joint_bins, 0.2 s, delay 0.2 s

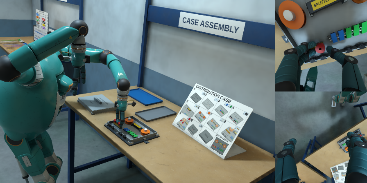R joints 119 110 -70 113 122 -115 -53, 298 -400 382, 1 0 -100, 0 100 0, 126, tips 0 -75 146, 12 74 147, -12 74 147. L joints 104 22 -92 73 -82 73 -5, 486 -53 49, 0 0 -100, 23 -97 0, 26, tips 0 22 146, 12 -21 147, -12 -21 147. Torso joints 467. Base. Camera 488 -1497 780, 5 94 -34, 100 -2 9

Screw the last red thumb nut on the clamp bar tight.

127 128 127 128 128 129 128 255 128 128 128 128 128 128 128 128 128 131 127 121 128 133 123 207 53 128 128 128 128 128 128 128 128 128 129 128 128 128
